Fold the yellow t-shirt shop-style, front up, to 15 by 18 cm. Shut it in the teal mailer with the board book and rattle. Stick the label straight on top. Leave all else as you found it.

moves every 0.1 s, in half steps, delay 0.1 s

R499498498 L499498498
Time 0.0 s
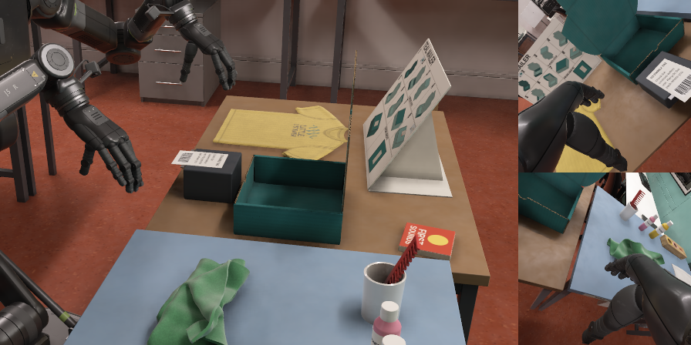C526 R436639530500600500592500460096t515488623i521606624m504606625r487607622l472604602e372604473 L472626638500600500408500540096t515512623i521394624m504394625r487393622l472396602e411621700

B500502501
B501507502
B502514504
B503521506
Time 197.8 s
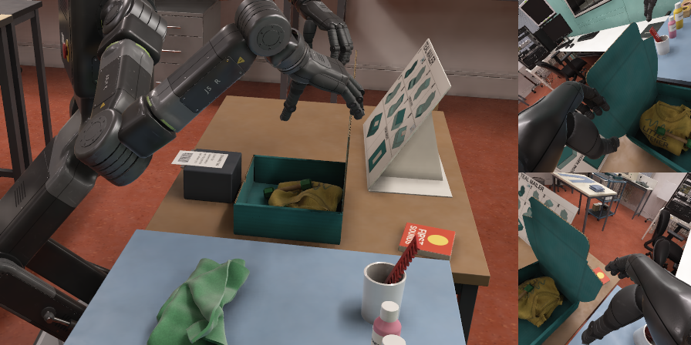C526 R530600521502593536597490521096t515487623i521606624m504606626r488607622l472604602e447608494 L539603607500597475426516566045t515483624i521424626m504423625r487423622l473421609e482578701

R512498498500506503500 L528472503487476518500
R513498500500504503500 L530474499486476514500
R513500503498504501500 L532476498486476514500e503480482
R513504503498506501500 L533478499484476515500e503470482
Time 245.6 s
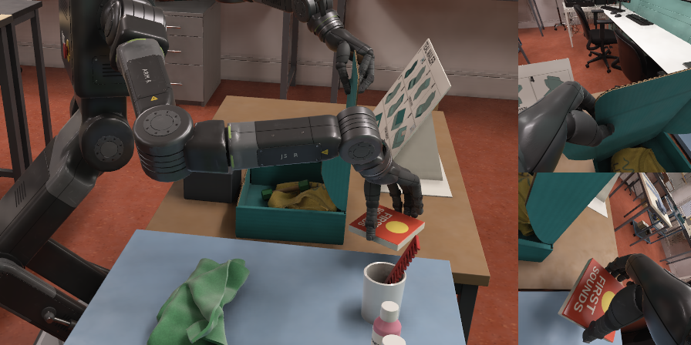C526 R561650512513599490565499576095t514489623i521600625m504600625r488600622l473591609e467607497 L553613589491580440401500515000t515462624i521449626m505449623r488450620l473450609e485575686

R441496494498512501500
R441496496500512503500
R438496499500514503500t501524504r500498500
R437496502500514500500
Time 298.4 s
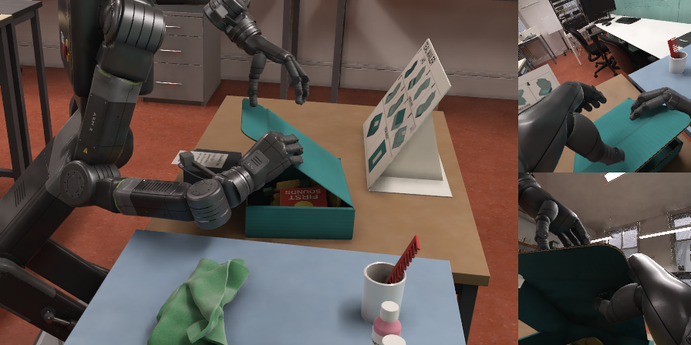C526 R518635559551527582552415496002t518534624i520552625m504552624r488552621l473551609e419656559 L513615575508591460404518523080t516501624i521406626m504406625r487405622l473406607e486579680

L504494492486498501500
L504496489486498501500
Rt499522491r501497499l502497499 L503498487484496503500
L502498486485496504500
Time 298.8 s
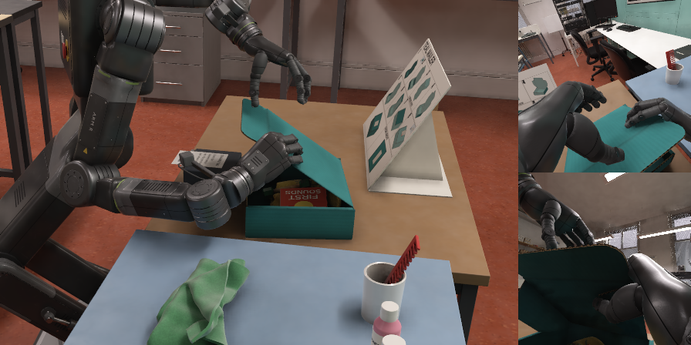C526 R518635559551527582552415496003t518534624i520552625m504552624r488552621l473551609e419656559 L514614573508588452404519520080t516501624i521406626m504406625r487405622l473406607e486582680

L502498486487498503500
L503498485487498503500
Rt498521491i499489495r500497499 L502500486487498503500
L501498489490498500500
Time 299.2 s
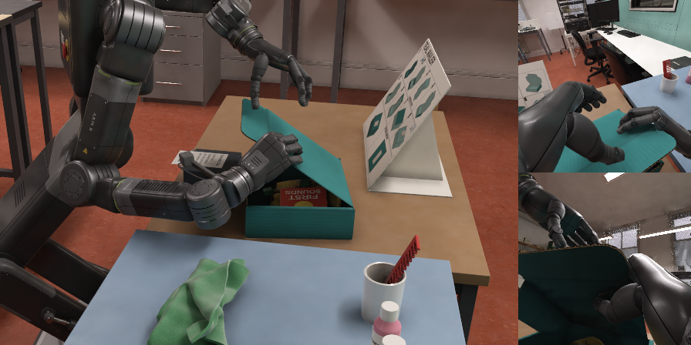C526 R518635559551527582552415496003t518534624i520552625m504552624r488552621l473551609e419656559 L514614569506583444403518516080t516501624i521406626m504406625r487405622l473406607e486586679

L501498494493498501500
hold
L501500502
Rt497522492l503497498
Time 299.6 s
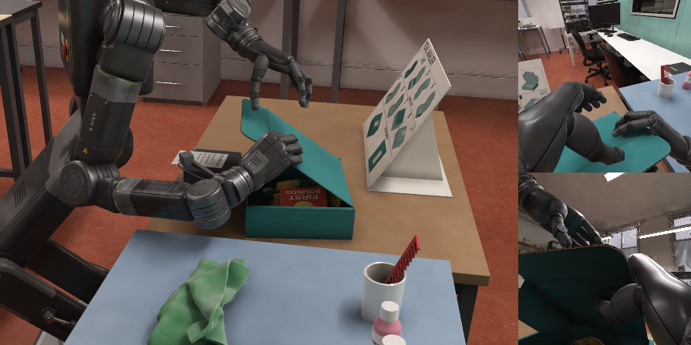C526 R518635559551527582552415496003t517534624i519551625m504552624r488552621l473551609e419656559 L514613567507580441403519514080t516501624i521406626m504406625r487405622l473406607e485589679

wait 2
L500500500
L497500497500498500500
L495502497499498498500
L492504493499496498500
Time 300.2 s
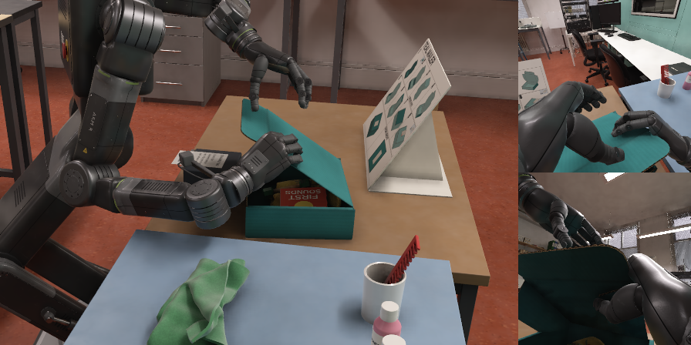C526 R518635559551527582552415496003t516534624i519551625m504552624r488552621l474551609e419656559 L514614567507580441403519514080t516501624i521406626m504406625r487405622l473406607e485589678

L492506493496496498500
Rt496522491i501489495l502498499 L492506493496496498500
L492506496496496498500
L492508496497494500500e500502490
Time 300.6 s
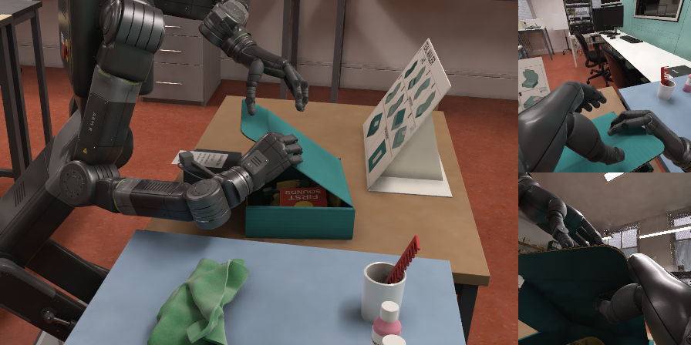C526 R518635559551527582552415496003t516534624i521551625m504552624r488552621l474551609e419656559 L512615565510579440403521511080t516501624i521406626m504406625r487405622l473406607e485591676

Ri499490496 L493510501e499502493
L494508502499496498500
Rt495519493i498492497m500497499l501498499 L494508502
Rt494514495i498494498m500499500r500498499l501499499 L494510502499498498500
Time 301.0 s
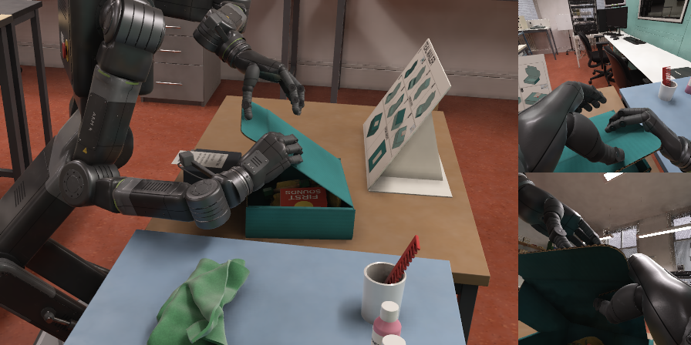C526 R518635559551527582552415496003t516534624i522552625m504552624r488552621l474552609e419656559 L510617564513578439403521507080t516501624i521406626m504406625r487405622l473406607e485592675

L494512505499498496500
Rt495517494i499492497m500498499 L491512505497496493500
Rt496516495r501497499 L491512505495496491500t498501500
Rt496515495i500493497l501499499 L491512505495496491500t497502500e493534501
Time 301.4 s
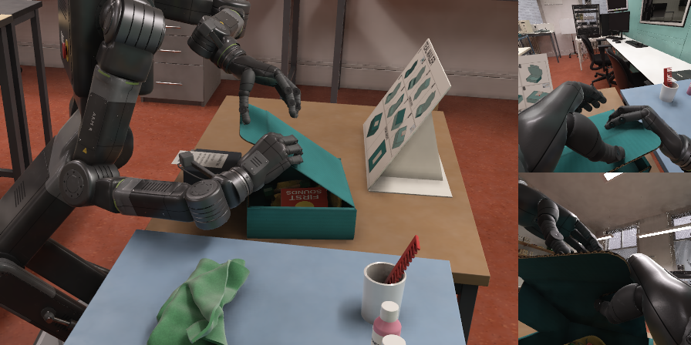C526 R518635559551527582552415496004t515533624i521551625m504552625r487552621l474552608e419656559 L509619564517576438403525505078t517499625i521406626m504406625r487405622l473406607e485595675

Ri500494497r501498499 L492514506495496491500e490542500
Ri500495498 L492514506495496491500t496504499e489542499
Rt498517494m500499499l501500500 L494514505497498490500t495505499e489538499
Rl501500500 L494516502498500488500e489534499
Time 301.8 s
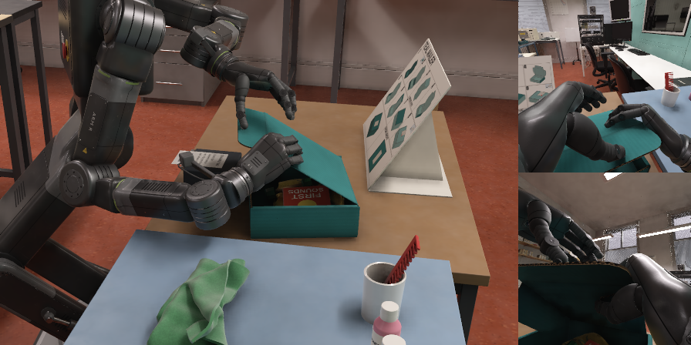C526 R518636559551527582552415496004t513532624i521550624m504552624r488552621l474553608e418656559 L507621565523573436405531501077t518498625i521406626m504406625r487405622l473406607e483602675

Rt500520493r500498499l500499500 L497516503501500489500t494506499e489532499
Rt501522492i499494497m500498499 L497514503501500492500t493505499e489532499
Rt502525491i499493497m500497499 L498512504501500492500t492505499e489530499
L500512503t492505498e489526499
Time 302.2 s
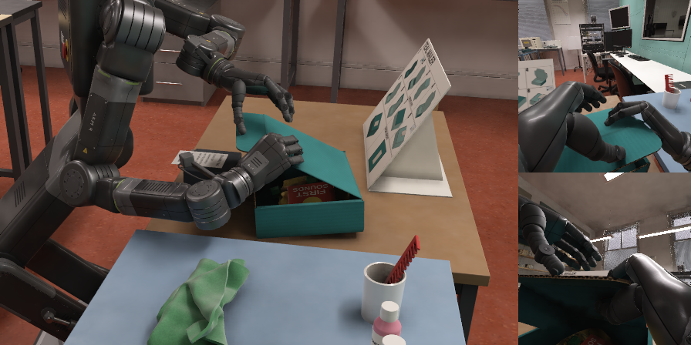C526 R518636559551527582552415496004t512532624i521549624m504552624r488553621l473554609e419656559 L507623565528571435407538501078t518499625i521406626m504406625r487405622l473406607e480610675

Rr500496498 Lt491506498e493518498
Rt503525491l500497499 L503508503500500497500
Lt490506498
Lt490506498
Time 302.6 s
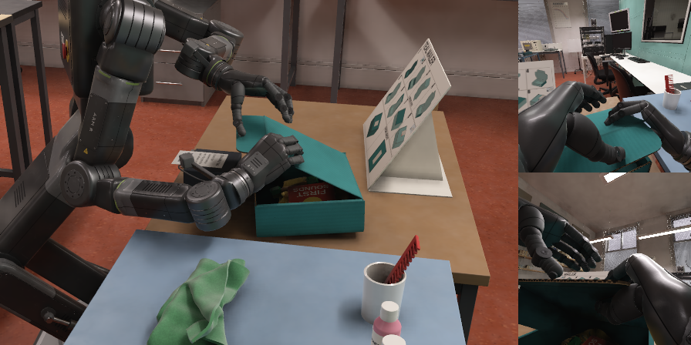C526 R518636559551526582551414495004t512532624i521549624m504552624r487553621l473554609e419657559 L507624565529570435408539501079t518500624i521406626m504406625r487405622l473406607e479612674

Rt504525491l500497499
Lt490506499
Rm500498499 Lt490506499
Lt490506499
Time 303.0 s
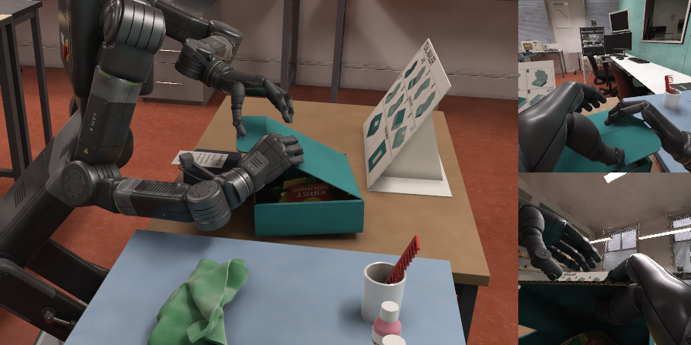C526 R518635559552526581551414495004t513532624i521549624m504552624r487553621l473554609e419657559 L507624565529570435408539501079t516500624i521406626m504406625r487405622l473406607e479612675

Rr501497499l499497499 Lt490506498
hold
Rt504525490
Lt491507497
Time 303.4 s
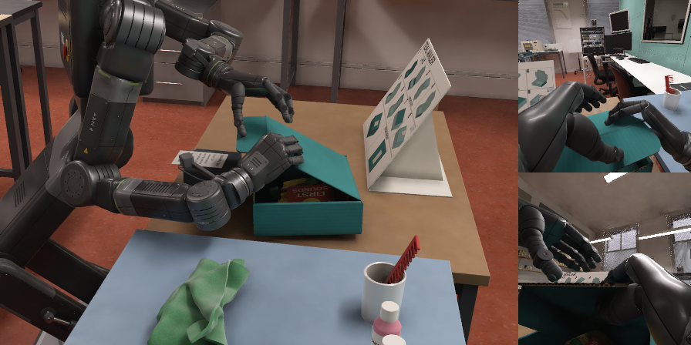C526 R518635559552526581551414495004t513532624i521549624m504552624r488553621l472553608e419657559 L507624565529570435408539501079t515500625i521406626m504406625r487405622l473406607e479612675

hold
Rt504525491
hold
Rt504525491 Lt493507498
